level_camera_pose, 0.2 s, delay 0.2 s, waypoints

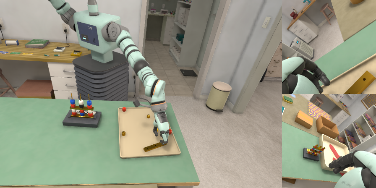R -503 62 918, 0 100 0, -56 0 -83, 81, tips 13 -10 103, 18 89 104, 3 90 105. L 114 492 458, 0 100 0, -44 0 90, 13, tips 14 -21 90, 14 -57 92, 5 -36 62. Base. Camera 536, 5 53 85, 100 -9 0
R374515479500600500444500417081t500500500i500500500m500500500 L528623365500600500456500590013t500500500i500500500m500500500 B500500500

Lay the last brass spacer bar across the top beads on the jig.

L527629364499600499455501589013m500500501
